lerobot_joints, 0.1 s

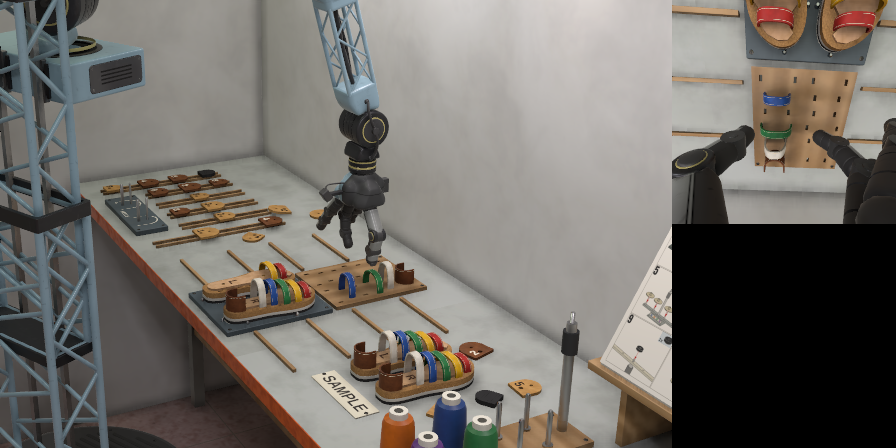R joints 60 65 9 102 -33 16 -89, 439 -482 107, -1 1 -100, 42 91 1, 79, tips 0 -52 176, 30 125 157, 0 50 178, -30 121 161. Torso joints 788. Base. Camera -1354 -1748 1020, 75 56 -36, 60 -80 1
{"j1.pos": 59.5, "j2.pos": 65.2, "j3.pos": 9.5, "j4.pos": 102.2, "j5.pos": -32.9, "j6.pos": 16.0, "j7.pos": -89.0, "grip.pos": 52, "thumb_x.pos": 0.0, "thumb_y.pos": -52.1, "thumb_z.pos": 175.7, "index_x.pos": 30.3, "index_y.pos": 124.5, "index_z.pos": 156.9, "middle_x.pos": 0.0, "middle_y.pos": 49.9, "middle_z.pos": 177.9, "ring_x.pos": -30.3, "ring_y.pos": 120.7, "ring_z.pos": 160.5, "t1.pos": 788.3, "forward.pos": 0.0, "left.pos": 0.0, "turn_left.pos": 0.0}

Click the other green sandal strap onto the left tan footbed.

{"j1.pos": 59.5, "j2.pos": 69.2, "j3.pos": 9.7, "j4.pos": 96.3, "j5.pos": -31.2, "j6.pos": 17.5, "j7.pos": -91.3, "grip.pos": 52, "thumb_x.pos": 0.0, "thumb_y.pos": -52.6, "thumb_z.pos": 175.8, "index_x.pos": 30.3, "index_y.pos": 124.2, "index_z.pos": 157.1, "middle_x.pos": 0.0, "middle_y.pos": 50.8, "middle_z.pos": 178.0, "ring_x.pos": -30.3, "ring_y.pos": 125.0, "ring_z.pos": 156.5, "t1.pos": 789.2, "forward.pos": 0.0, "left.pos": 0.0, "turn_left.pos": 0.0}
